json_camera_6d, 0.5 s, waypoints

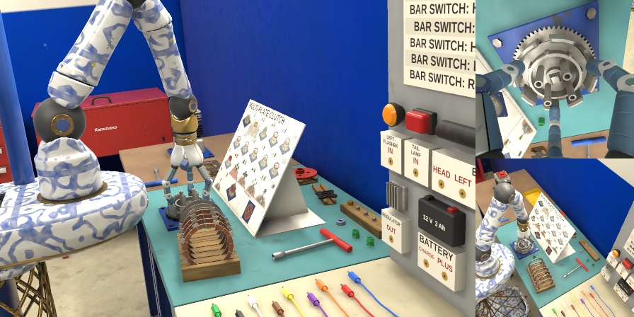R -132 100 1465, 4 95 30, -88 -11 46, 89, tips 0 -52 147, 46 27 146, -46 26 147. Base. Camera 1355, -9 -96 -28
{"arm": {"position": [-0.132, 0.100, 1.465], "rotation": [-0.473, 0.280, -0.835, -0.880, -0.109, 0.462], "gripper": 0.089, "thumb": [0.000, -0.052, 0.147], "index": [0.046, 0.027, 0.146], "middle": [-0.046, 0.026, 0.147]}, "base": [0.000, 0.000, 0.000]}

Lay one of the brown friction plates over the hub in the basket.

{"arm": {"position": [-0.137, 0.058, 1.455], "rotation": [-0.473, 0.280, -0.835, -0.880, -0.108, 0.462], "gripper": 0.087, "thumb": [0.000, -0.052, 0.147], "index": [0.045, 0.026, 0.146], "middle": [-0.045, 0.026, 0.146]}, "base": [0.000, 0.000, 0.000]}
